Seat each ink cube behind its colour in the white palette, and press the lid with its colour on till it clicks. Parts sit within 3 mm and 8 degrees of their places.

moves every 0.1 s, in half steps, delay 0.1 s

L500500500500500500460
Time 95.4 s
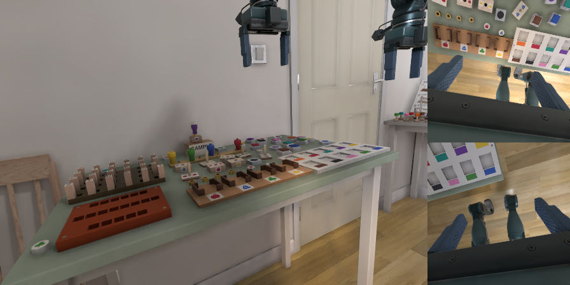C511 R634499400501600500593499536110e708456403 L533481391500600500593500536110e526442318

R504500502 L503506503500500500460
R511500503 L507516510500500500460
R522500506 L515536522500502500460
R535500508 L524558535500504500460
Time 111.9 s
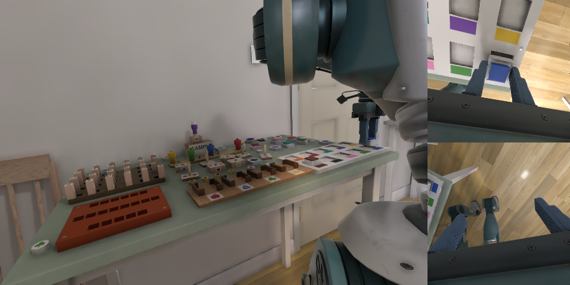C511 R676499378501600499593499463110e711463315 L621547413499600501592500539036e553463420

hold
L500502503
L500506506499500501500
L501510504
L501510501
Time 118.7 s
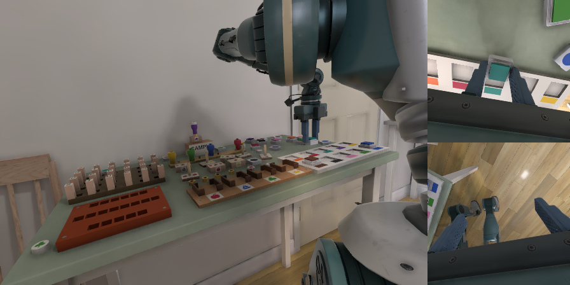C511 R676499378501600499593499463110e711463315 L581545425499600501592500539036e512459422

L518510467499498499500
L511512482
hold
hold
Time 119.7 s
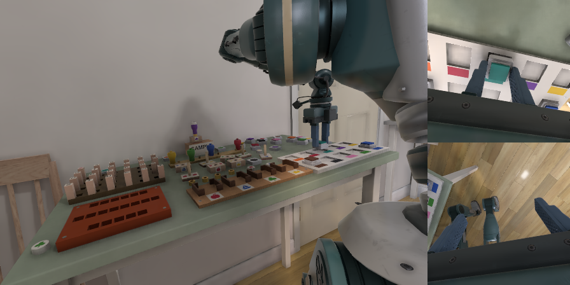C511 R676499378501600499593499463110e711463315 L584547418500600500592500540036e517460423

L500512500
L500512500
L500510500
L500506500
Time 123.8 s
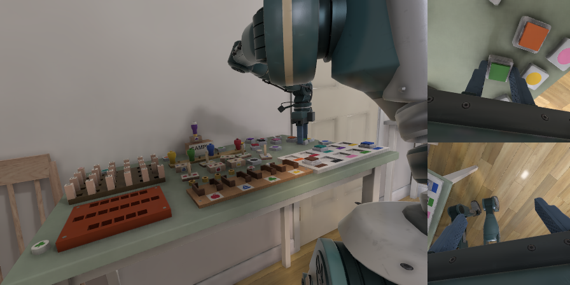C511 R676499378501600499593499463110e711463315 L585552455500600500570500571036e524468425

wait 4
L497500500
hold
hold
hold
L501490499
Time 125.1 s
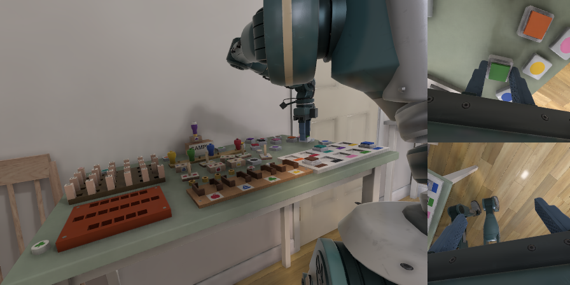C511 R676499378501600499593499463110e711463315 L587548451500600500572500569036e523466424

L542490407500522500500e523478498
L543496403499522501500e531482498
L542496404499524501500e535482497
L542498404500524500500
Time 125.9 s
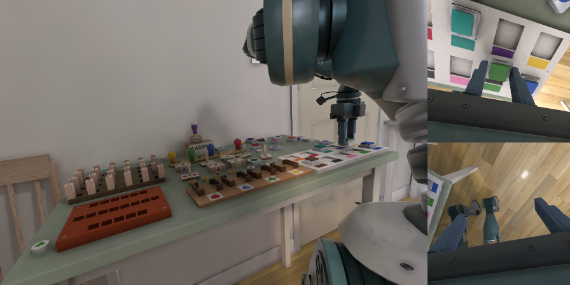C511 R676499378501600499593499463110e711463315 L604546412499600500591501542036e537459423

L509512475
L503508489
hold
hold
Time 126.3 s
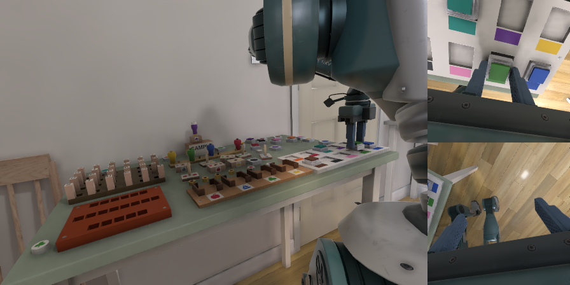C511 R676499378501600499593499463110e711463315 L606547407500600500592500540036e541460423

L501504501
L503510503
L503512503
L501510501
L500510500
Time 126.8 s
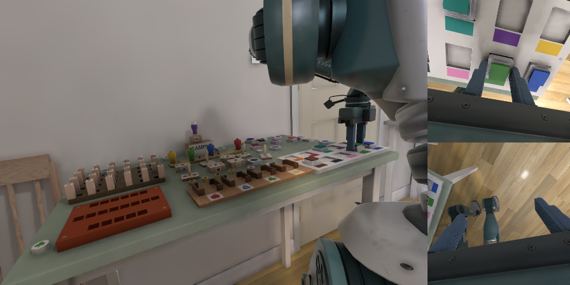C511 R676499378501600499593499463110e711463315 L607549407499600500592500540036e542461423

L500510500
L500506500
hold
hold
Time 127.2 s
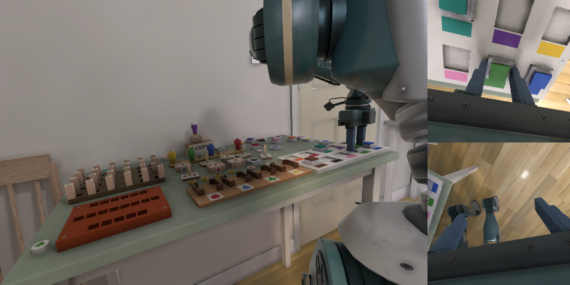C511 R676499378501600499593499463110e711463315 L607551407500600500592500540036e542462423

L500502500500500500512
hold
hold
hold
L500494500
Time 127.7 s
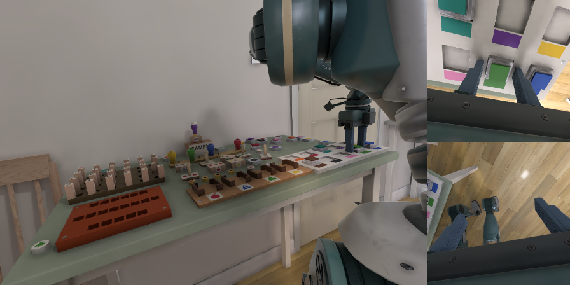C511 R676499378501600499593499463110e711463315 L607551407500600500592500540048e542462423

L500484500
L495472507
L491462519500498500500
L483464543500494500500
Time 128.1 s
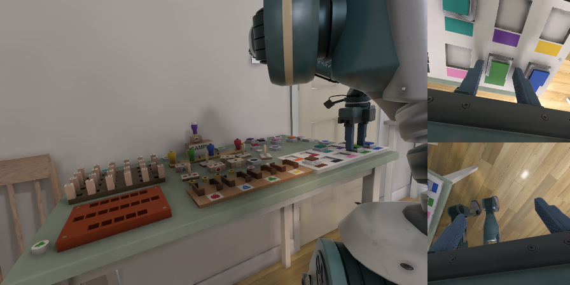C511 R676499378501600499593499463110e711463315 L606548408500600500592500540048e541461423

L472476570500490500500
L464488588500488500500
L460496595500488500500e459502503
L460500598500486500500
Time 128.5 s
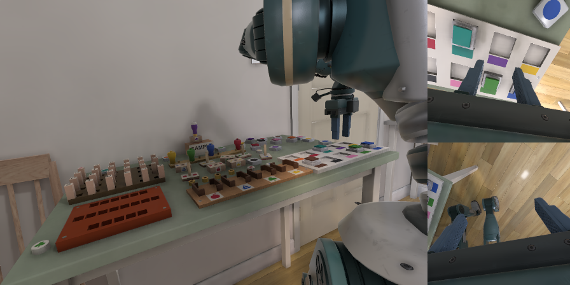C511 R676499378501600499593499463110e711463315 L601542421500600500589500545048e532459423

L461500599500486500500
L460500598500486500500
L460500598501486501500
L460500595501486501500
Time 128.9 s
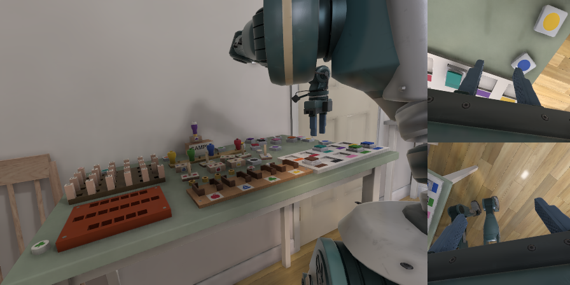C511 R676499378501600499593499463110e711463315 L592542443500600500584500555048e525461424

L461502593501486499500
L464504588501488499500
L470508574500490500500
L478510553501494501500
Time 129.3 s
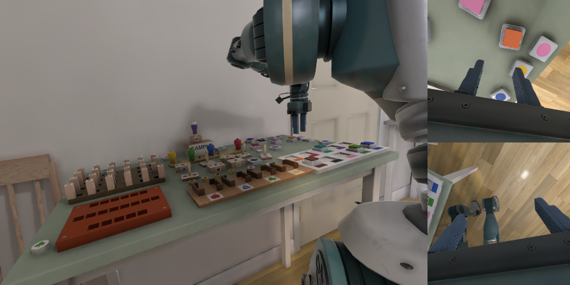C511 R676499378501600499593499463110e711463315 L584542463500600500578500563048e523465424

L486512532
L495510515
hold
hold
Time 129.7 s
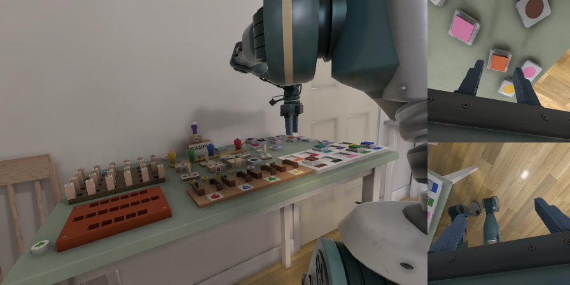C511 R676499378501600499593499463110e711463315 L580545471500600500576500565048e526469425

L500500500
hold
L500506500
L497516500
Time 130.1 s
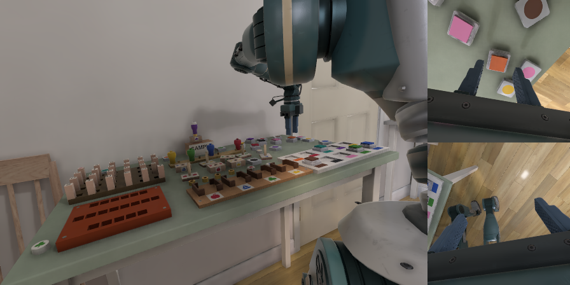C511 R676499378501600499593499463110e711463315 L580545471500600500576500565048e526469425

L497526500
L497528500
L500522500
L500516500
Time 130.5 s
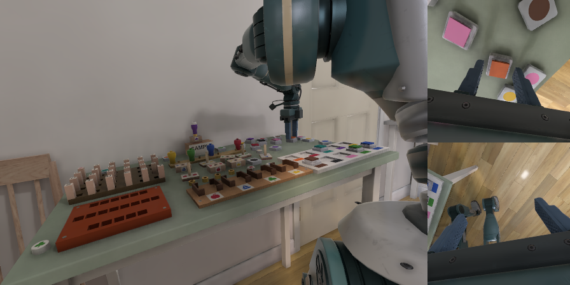C511 R676499378501600499593499463110e711463315 L580550471500600500576500565048e526471425

L500510500
hold
hold
L500500500500500500479
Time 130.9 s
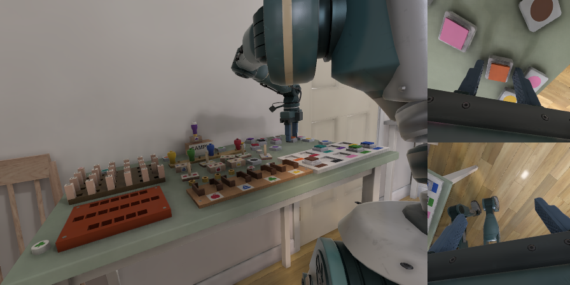C511 R676499378501600499593499463110e711463315 L580552471500600500576500565048e526473425

hold
hold
hold
hold
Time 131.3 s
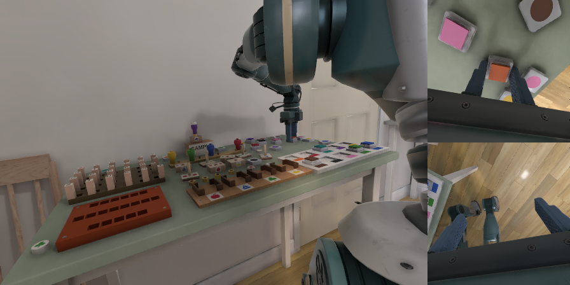C511 R676499378501600499593499463110e711463315 L580552471500600500576500565036e526473425

hold
L499488496
L496476487e483476497
L483472461500504500500e461466496
L471478431500508500500e437462491
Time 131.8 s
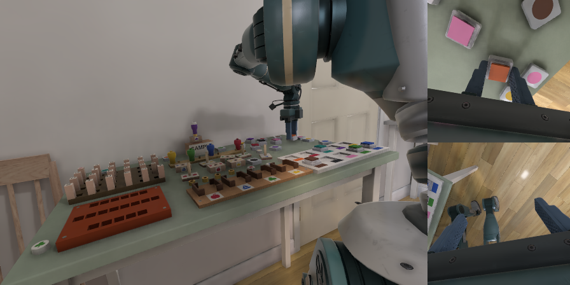C511 R676499378501600499593499463110e711463315 L579549469500600500576500565036e525470425

L464484411500512500500
L460492401499514501500
L457496395497514500500
L457498395497514500500
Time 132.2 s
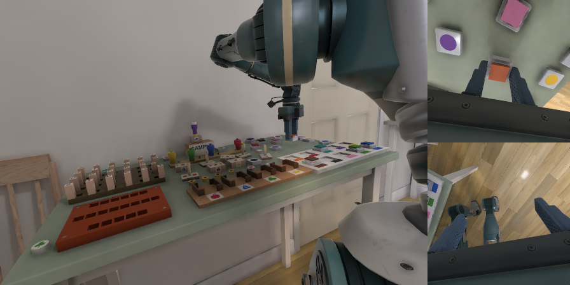C511 R676499378501600499593499463110e711463315 L571546449500600501582500557036e510463422

L457496395499516501500e441482475
L457498395499516501500
L459498394499514501500e440508474
L460500398499514501500e444522475
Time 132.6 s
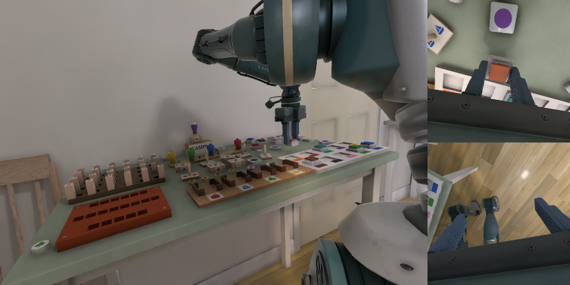C511 R676499378500600499593499463110e711463315 L562545426500600501588500547036e496460416

L464504411499512501500
L469508425499510501500
L481512450
L488512470500502500500
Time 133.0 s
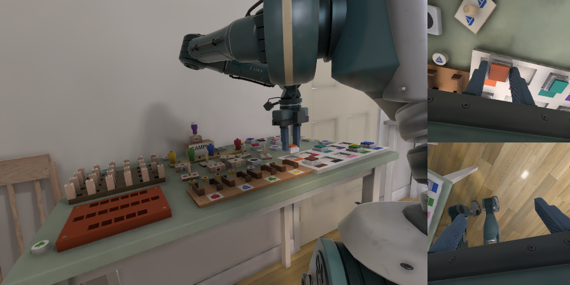C511 R676499378501600499593499463110e711463315 L555546408500600500592500540036e486464412

L495508488
hold
hold
hold
L500502497
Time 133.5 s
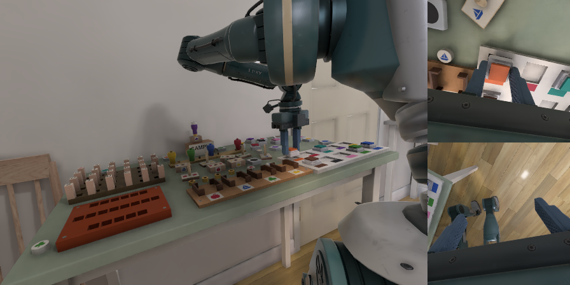C511 R676499378501600499593499463110e711463315 L554547406500600501592500540036e485465411

L500506494
L502508496
L501506499
L500508500e497516500
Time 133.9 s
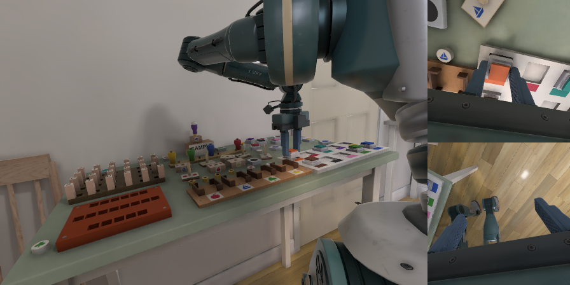C511 R676499378501600499593499463110e711463315 L554548405500600501592500540036e485466411

L500510500e497520500
L499512501e497514500
L500510500
L500506500
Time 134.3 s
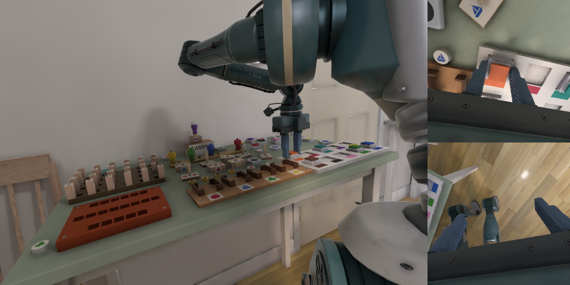C511 R676499378501600499593499463110e711463315 L554550405500600501592500540036e485469411

hold
hold
L500500500
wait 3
L500500500500500500512
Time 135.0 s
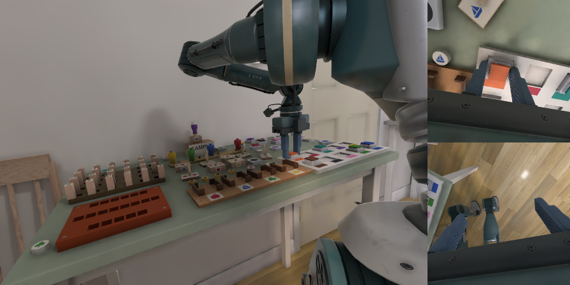C511 R676499378501600499593499463110e711463315 L554551405500600501592500540036e485469411

hold
hold
hold
L500496500
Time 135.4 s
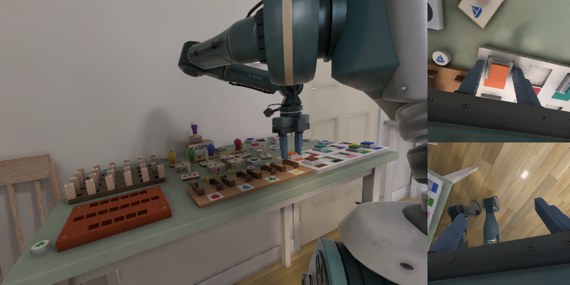C511 R676499378501600499593499463110e711463315 L554551405500600501592500540048e485469411

L500486500
L501474507
L503464521
L507466548
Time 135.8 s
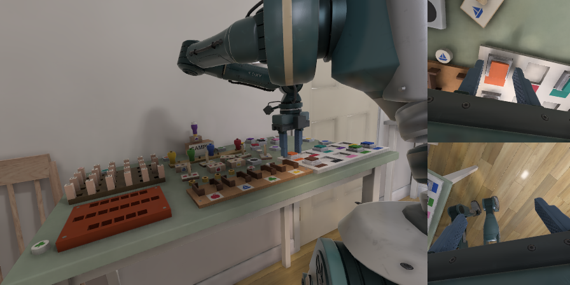C511 R676499378501600499593499463110e711463315 L554548406500600501592500540048e484468411

L510476578
L513488600500498500500
L514496607e530492518
L514500610e536492521
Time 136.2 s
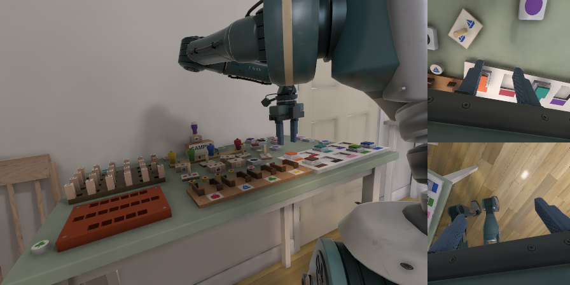C511 R676499378501600499593499463110e711463315 L556542421500600500592500540048e485465412

L514500612e540498523
L514500610500498500500e544506524
L513500608e546506523
L513502605501498499500e553508525
